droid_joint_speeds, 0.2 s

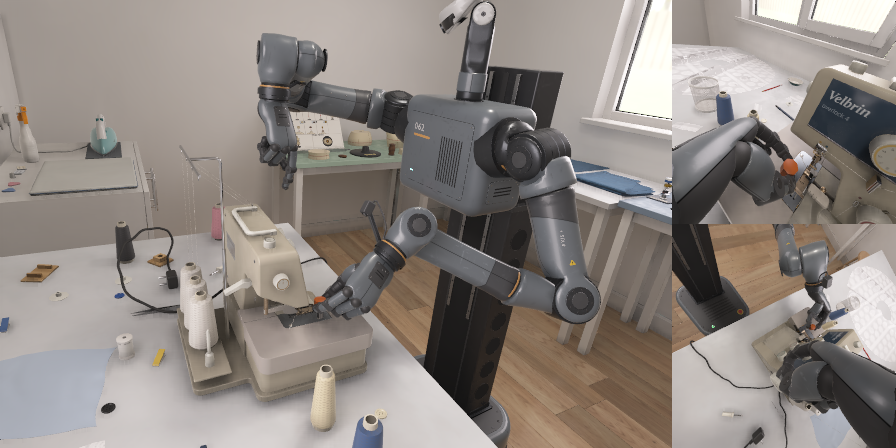R joints 84 53 -53 109 98 -101 -30, 520 -89 1068, 22 -52 -83, -16 82 -55, 0, tips 35 77 95, 30 110 121, 6 40 65, -13 38 60. L joints -6 31 -27 134 -8 -74 111, 512 175 868, 50 -53 -69, -61 -78 16, 6, tips 15 -31 123, 25 -62 124, 6 -45 64, -14 -43 56. Torso joints 589. Base. Camera 849 767 1312, -47 -79 -38, -87 49 6

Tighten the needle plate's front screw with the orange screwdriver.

[0.00, 0.01, 0.00, 0.01, 0.00, 0.00, 0.00, 1.00, 0.000, 0.000, 0.000, 0.000, 0.000, 0.000, 0.000, 0.000, 0.000, 0.000, 0.000, 0.000, 0.09, -0.35, -0.26, -0.12, -0.69, -0.48, 0.45, 1.00, 0.006, -0.001, 0.000, 0.000, 0.000, 0.000, 0.000, 0.000, 0.000, 0.000, 0.000, 0.000, 0.000, 0.000, 0.000, 0.00]
